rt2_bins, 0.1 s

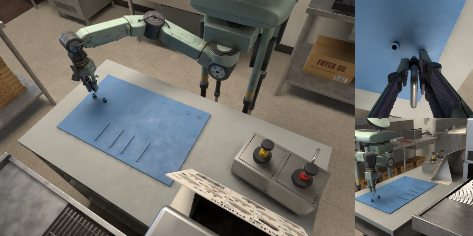R 591 -485 992, 0 -1 -100, 32 -95 1, 16. Base. Camera 1031 275 1774, -49 -33 -81, -50 86 -5

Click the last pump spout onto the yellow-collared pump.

0 126 147 132 128 127 126 240 128 128 128
